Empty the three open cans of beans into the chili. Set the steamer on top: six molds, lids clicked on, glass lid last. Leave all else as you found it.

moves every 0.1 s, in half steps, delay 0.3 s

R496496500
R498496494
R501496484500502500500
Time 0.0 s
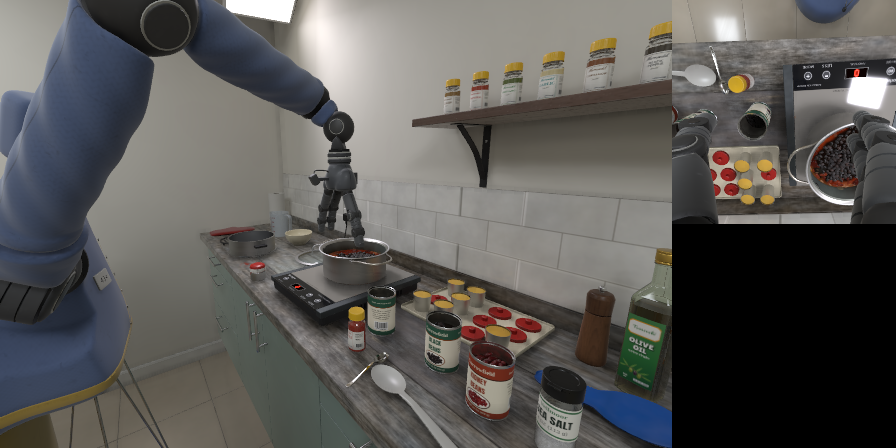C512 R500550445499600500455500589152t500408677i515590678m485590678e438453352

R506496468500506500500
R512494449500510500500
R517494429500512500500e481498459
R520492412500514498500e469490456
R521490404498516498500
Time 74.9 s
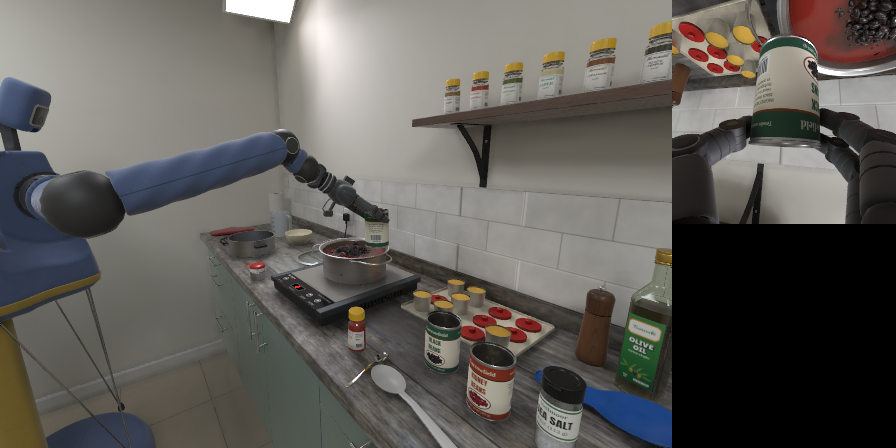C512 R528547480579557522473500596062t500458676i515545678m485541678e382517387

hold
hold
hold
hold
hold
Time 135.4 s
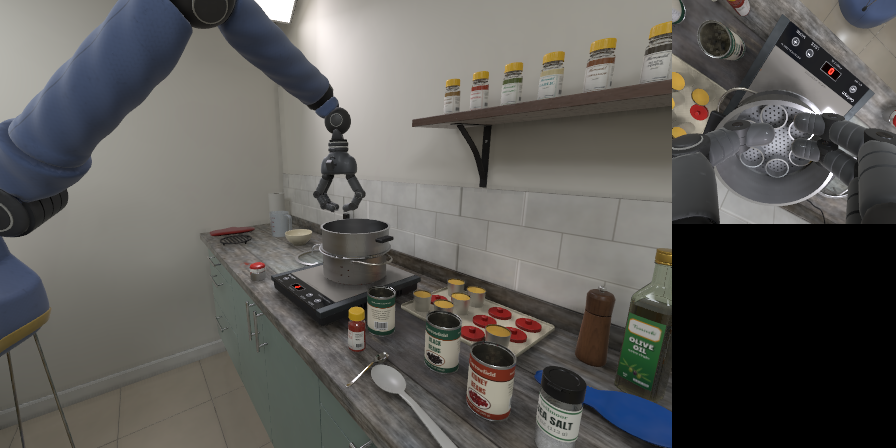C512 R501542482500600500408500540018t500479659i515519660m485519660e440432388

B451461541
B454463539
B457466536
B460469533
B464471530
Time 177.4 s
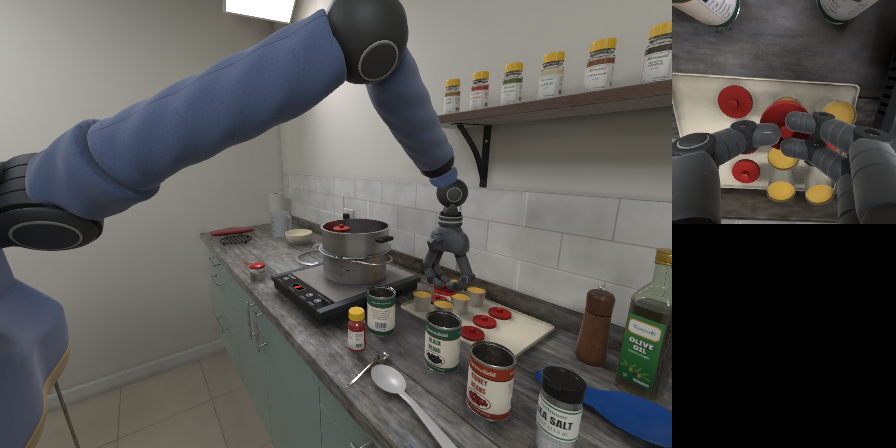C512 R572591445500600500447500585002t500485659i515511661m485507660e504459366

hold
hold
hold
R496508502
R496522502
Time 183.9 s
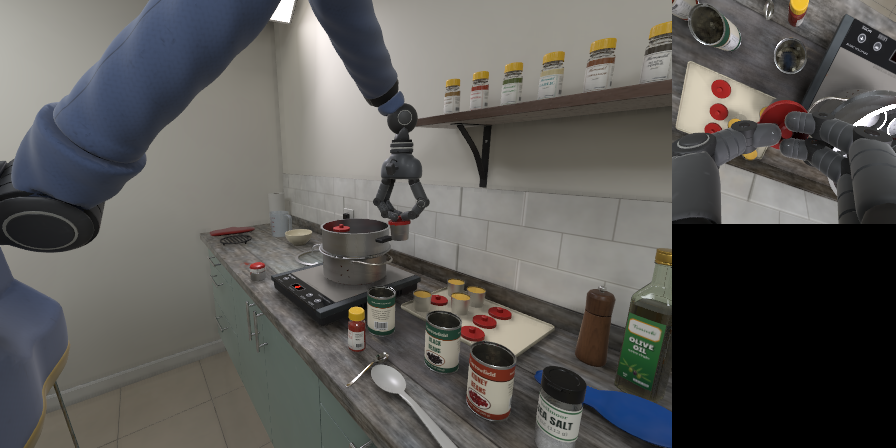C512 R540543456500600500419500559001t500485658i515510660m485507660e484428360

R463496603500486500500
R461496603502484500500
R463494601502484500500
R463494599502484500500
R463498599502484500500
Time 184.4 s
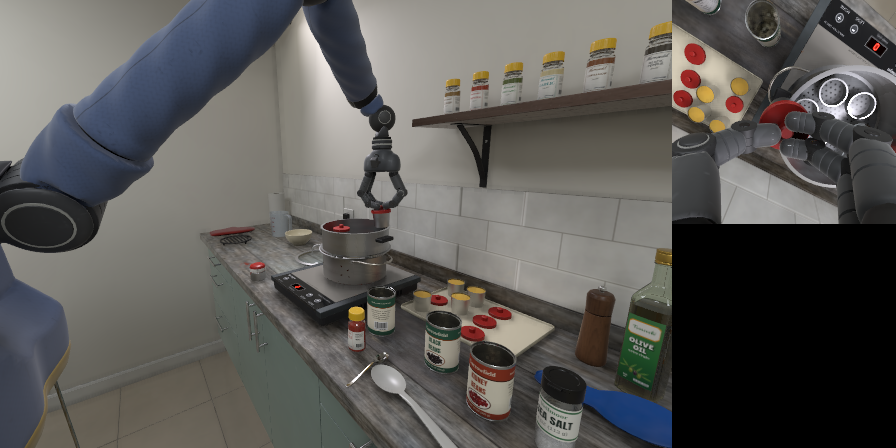C512 R531541483500600499412501547001t500485658i515510660m485507660e484426381

R467504595502486500500
R470512586502488500500
R475526568502490500500
R481542545502492500500
R490556523
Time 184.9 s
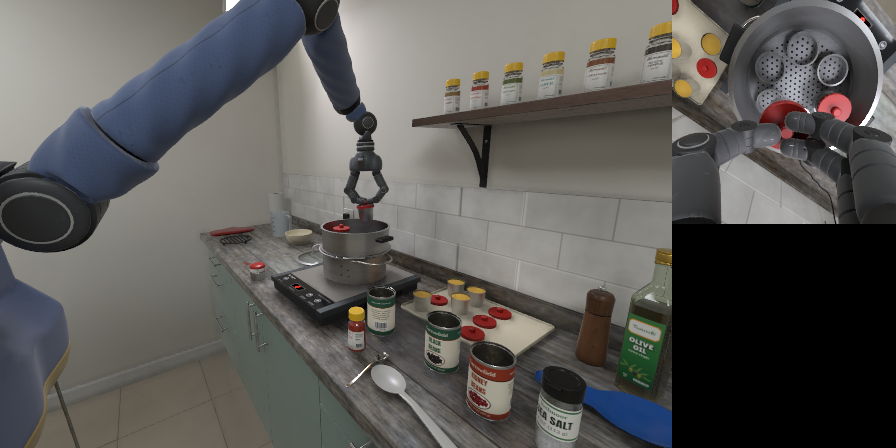C512 R522542510500600499406501534001t500485658i515510660m485507660e483429404

R495560508502498500500
R498554500
R498544496
R498532496
R496522496
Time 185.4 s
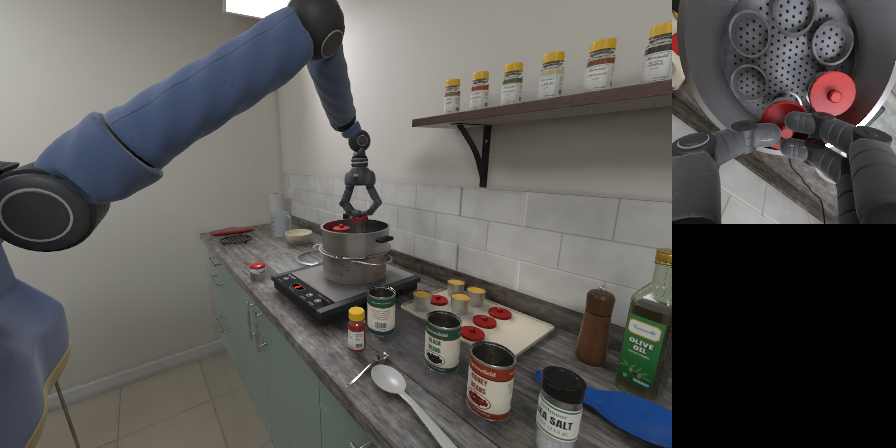C512 R519556519500600499404501530001t500485658i515510660m485507660e485436415

R498510496
R500504496t500504498i500495498m500498499
hold
hold
R498502498
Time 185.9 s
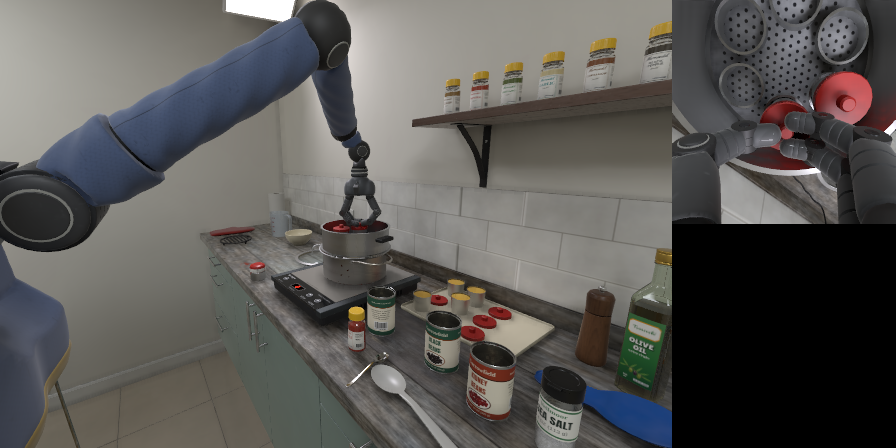C512 R519563519500600500404500530000t500485658i515510660m485506659e489441415

hold
hold
hold
hold
hold
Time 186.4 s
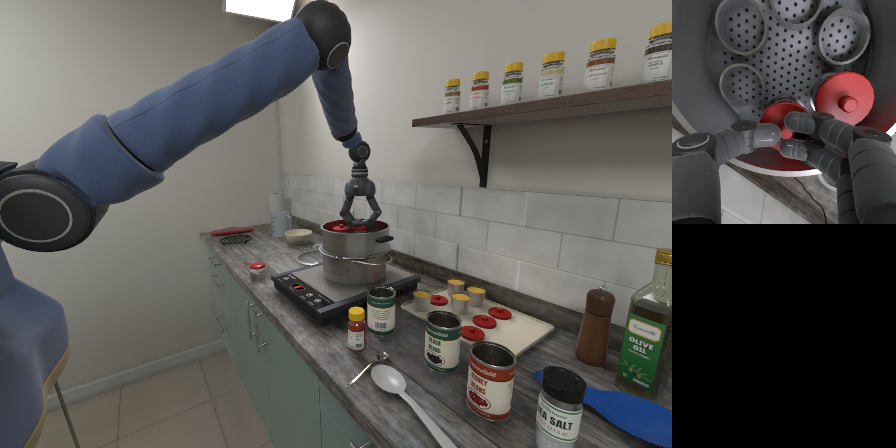C512 R519563519500600500404500530000t500485658i515510660m485506659e489441415

Rt500504499i500496499
Rt500501500i500499500m500499500
Rt500499500i500501500m500501500
Rt500498500i500502500m500502500
Rt500497500i500504500m500504500
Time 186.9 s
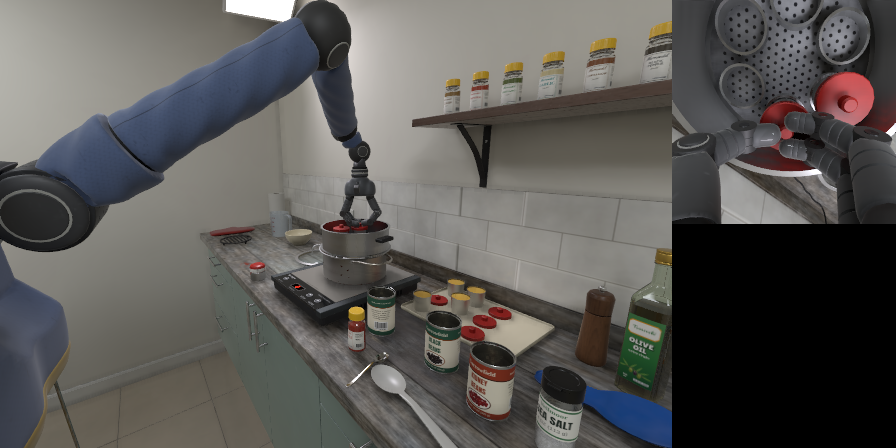C512 R519563519500600500404500530000t500485658i515510660m485506659e489441415

Rt500496500i500505500m500505500
Rt500492501i500510501m500514501
Rt500492501i500511501m500515501
Rt500492501i500510501m500508501
Ri500507501m500502501
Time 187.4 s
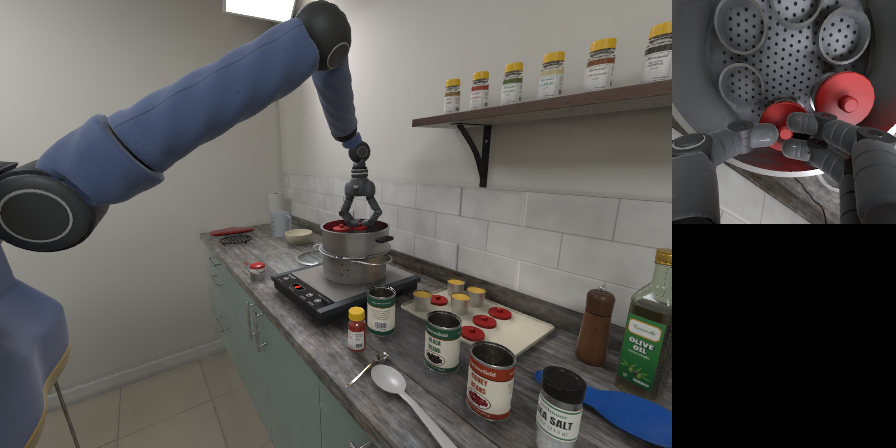C512 R519563519500600500404500530007t500482658i515513659m485510658e489442415

hold
R500498496t500503501i500502501m500501501
Rt500507500i500498500m500499500
Rt500509498i500496499m500498499
R498496496
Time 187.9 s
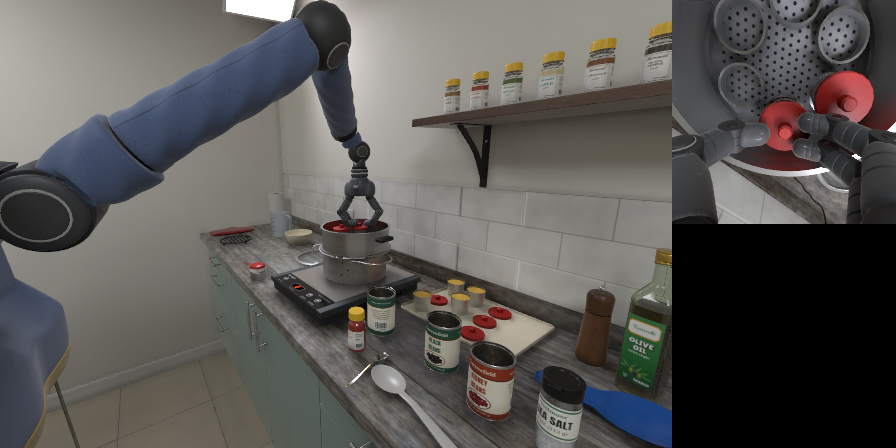C512 R519563519500600500404500530025t500474658i515523659m485520660e489441415

R498484496m500498499
R499468492t500501500
R504452478500506500500t500496502i500500501m500501501
R511446459500510500500
R521458430500518500500
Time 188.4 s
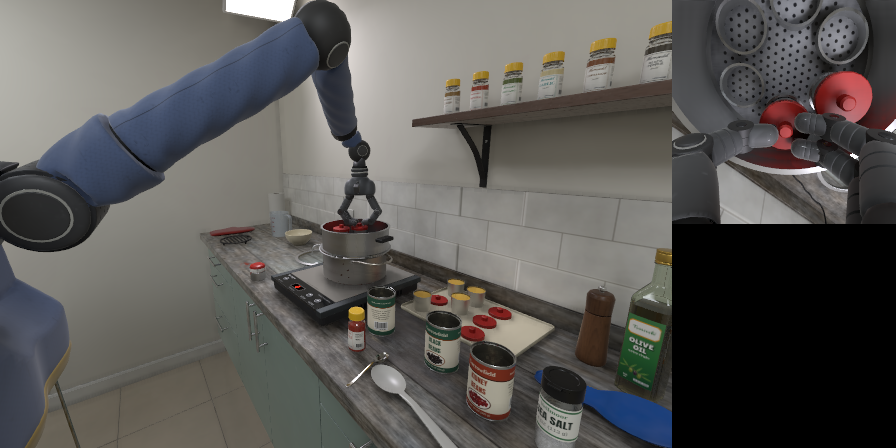C512 R519562519500600500404500530014t500483656i515520659m485519659e489441415

R529472406500526500500
R534488387500530502500e516496415
R538496379500532502500e514498411
R539502377500532500500
R539502377498534500500
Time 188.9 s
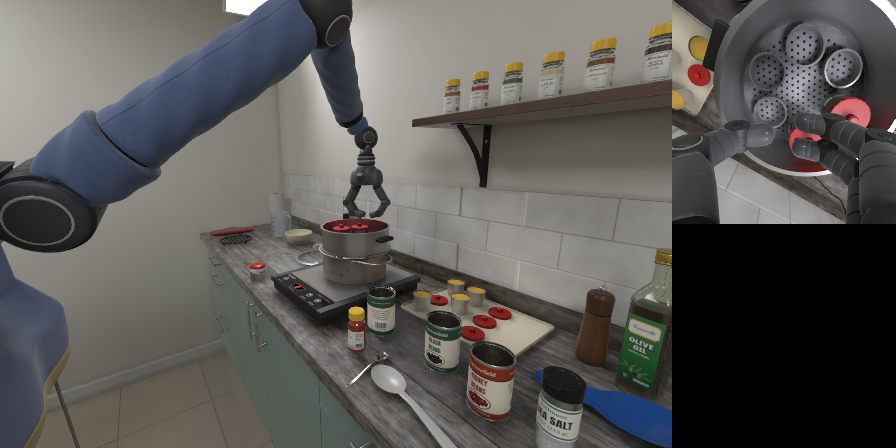C512 R525552503501600500410500544018t500479658i515520660m485519660e489436402

R539500375498534500500
R537502377498534500500
R536512385498532500500
R537528395498532500500
R536554413498534500500
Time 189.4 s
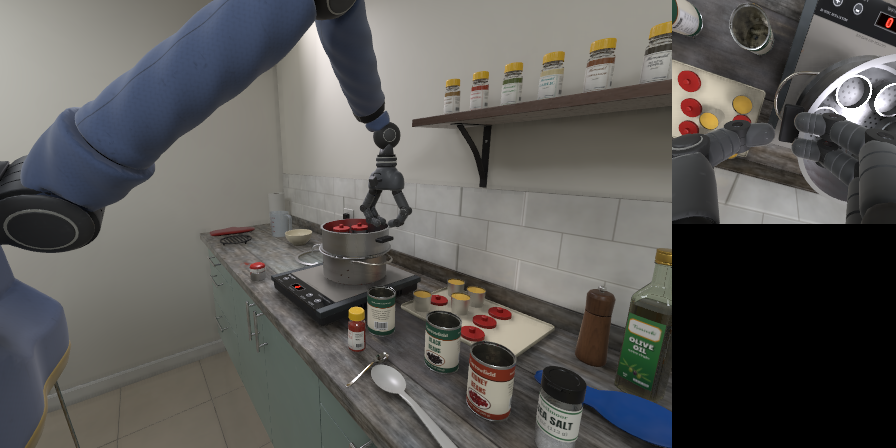C512 R535553471500600501428500569018t500479658i515520660m485519660e491435374

R533578427498534500500
R532596440498532500500
R533602450498532498500
R536596467500534498500
R539584489500534498500
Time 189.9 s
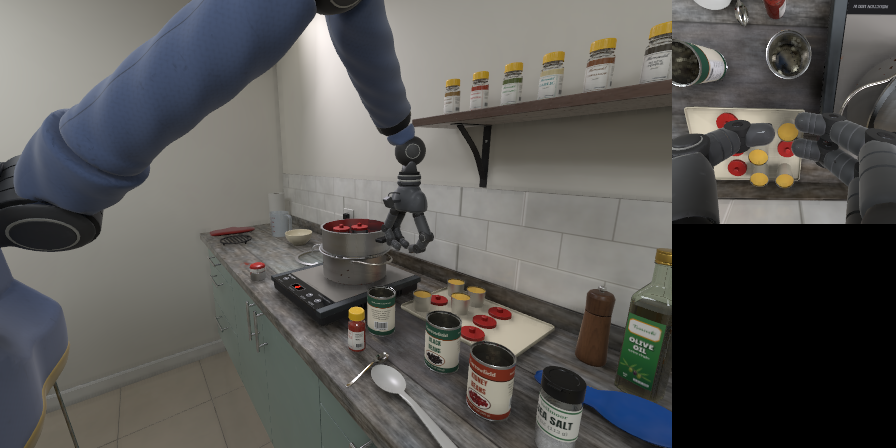C512 R545567446499600500452500588018t500479658i515520660m485519660e493441355

R546568527500532498500
R554550560498532498500
R562538586498534498500
R565530600500534498500
R559524598500530498500
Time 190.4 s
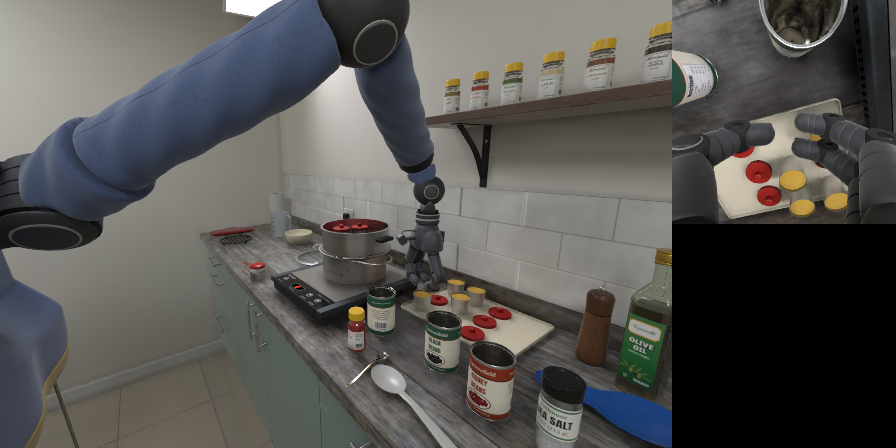C512 R557590444499600500481500598018t500479658i515520660m485519660e502457355

R552518587500526498500
R539512565502520498500
R525506544502514496500
R512500521
hold
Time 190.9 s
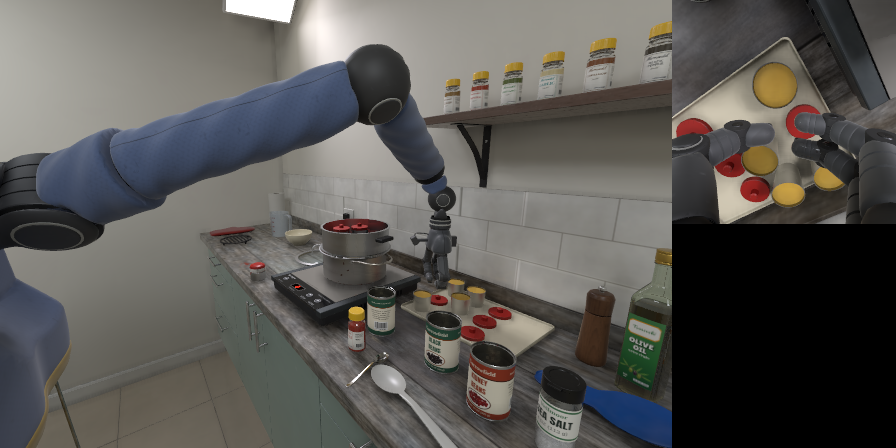C512 R573599467499600499509501600018t500479658i515520660m485520660e509472381

hold
hold
R498496500
hold
hold
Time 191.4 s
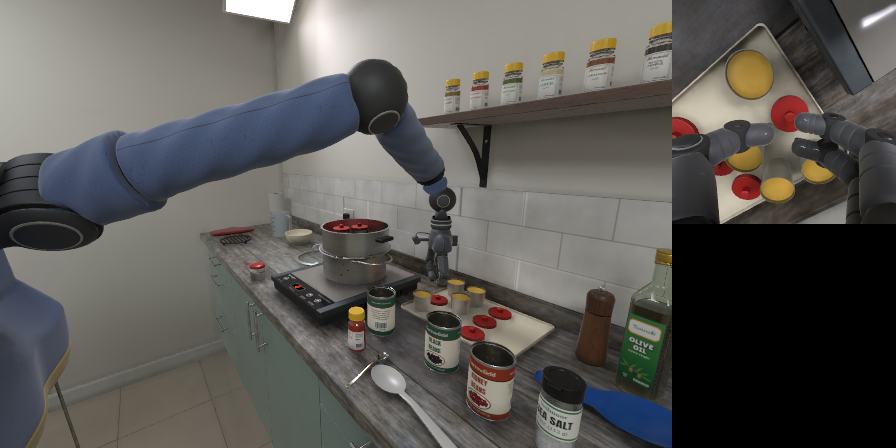C512 R576599471500600500513500599018t500479658i515520660m485520660e510475388

hold
hold
hold
hold
hold
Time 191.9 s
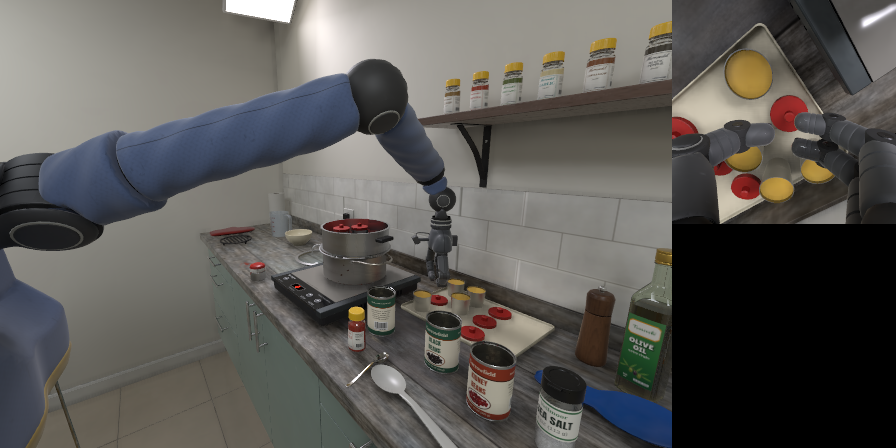C512 R576599471500600500513500599018t500479658i515520660m485520660e510475388

hold
hold
R500506500
R502516502500502500500
R502528502
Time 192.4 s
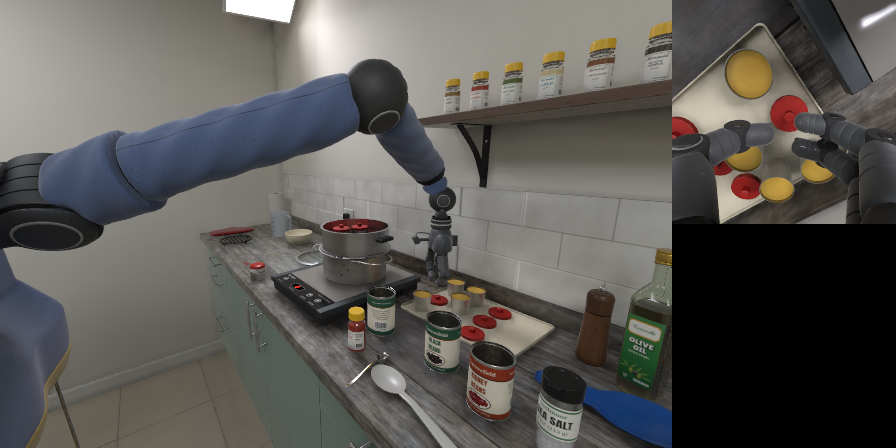C512 R576599471500600500513500599018t500479658i515520660m485520660e510475387

R502536502
R502542502
R502542502
R502532502
R500520500
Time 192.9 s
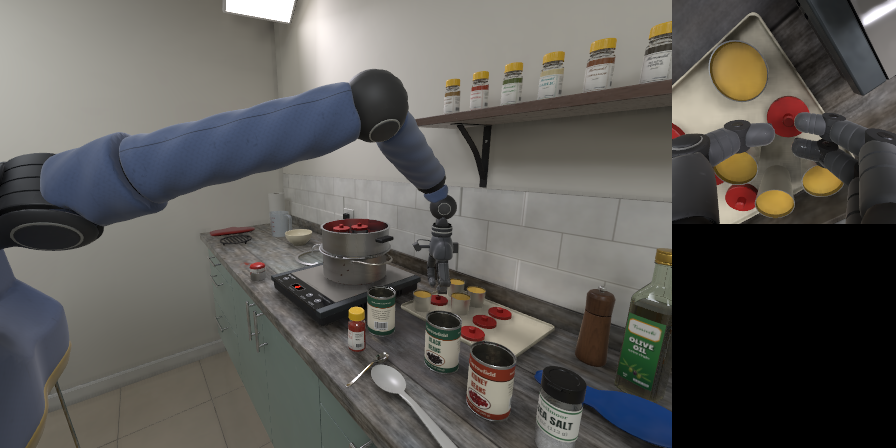C512 R577607472500600500514500599018t500479658i515520660m485520660e511478390

R496510498
R496504498500500500500
R498500498
hold
hold
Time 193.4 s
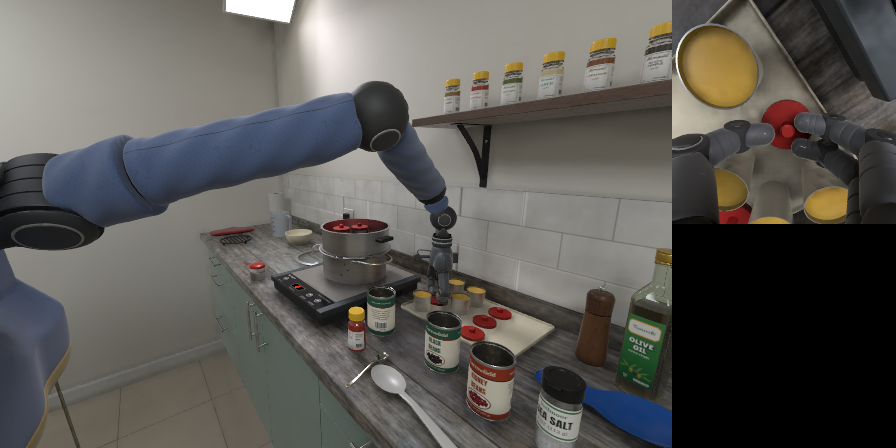C512 R577614472500600500514500599018t500479658i515520660m485520660e512482392

hold
hold
hold
hold
Rt500501500
